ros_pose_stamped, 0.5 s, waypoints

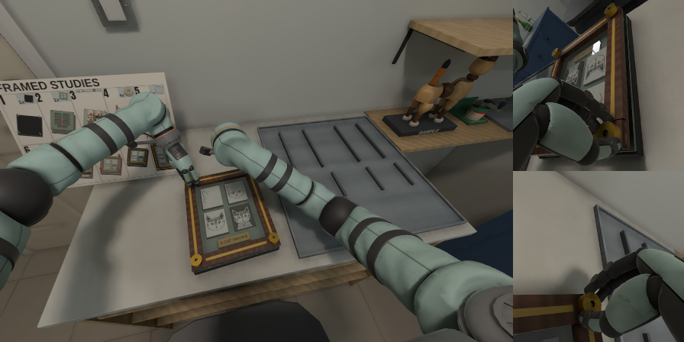R 537 -81 55, 0 0 -100, 79 -61 0, 16, tips 11 25 104, 20 53 106, 6 55 105. L 520 97 55, 0 -1 -100, 79 61 0, 16, tips 15 -25 104, 21 -52 105, 5 -53 105. Base. Head -12 42. Camera 142 -16 512, 63 -15 -76, -20 -98 3
right_pose: {position: {x: 0.5367, y: -0.0810, z: 0.0548}, orientation: {x: -0.897, y: -0.443, z: 0.002, w: 0.001}}
right_gripper: {position: 0.0162}
right_thumb: {thumb_x: 0.0106, thumb_y: 0.0250, thumb_z: 0.1041}
right_index: {index_x: 0.0204, index_y: 0.0528, index_z: 0.1055}
right_middle: {middle_x: 0.0056, middle_y: 0.0548, middle_z: 0.1053}
left_pose: {position: {x: 0.5197, y: 0.0974, z: 0.0552}, orientation: {x: 0.439, y: 0.898, z: -0.003, w: 0.002}}
left_gripper: {position: 0.0157}
left_thumb: {thumb_x: 0.0151, thumb_y: -0.0246, thumb_z: 0.1044}
left_index: {index_x: 0.0210, index_y: -0.0523, index_z: 0.1054}
left_middle: {middle_x: 0.0046, middle_y: -0.0534, middle_z: 0.1049}
base: {forward: 0.0000, left: 0.0000, turn_left: 0.000}
head: {pan: -0.201, tilt: 0.742}

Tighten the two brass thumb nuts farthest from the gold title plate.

right_pose: {position: {x: 0.5363, y: -0.0815, z: 0.0571}, orientation: {x: -0.851, y: -0.524, z: 0.003, w: 0.005}}
right_gripper: {position: 0.0222}
right_thumb: {thumb_x: 0.0103, thumb_y: 0.0213, thumb_z: 0.1043}
right_index: {index_x: 0.0206, index_y: 0.0563, index_z: 0.1057}
right_middle: {middle_x: 0.0053, middle_y: 0.0580, middle_z: 0.1054}
left_pose: {position: {x: 0.5197, y: 0.0973, z: 0.0584}, orientation: {x: 0.353, y: 0.936, z: -0.002, w: 0.003}}
left_gripper: {position: 0.0217}
left_thumb: {thumb_x: 0.0153, thumb_y: -0.0211, thumb_z: 0.1044}
left_index: {index_x: 0.0210, index_y: -0.0557, index_z: 0.1057}
left_middle: {middle_x: 0.0046, middle_y: -0.0566, middle_z: 0.1052}
base: {forward: 0.0001, left: -0.0001, turn_left: 0.000}
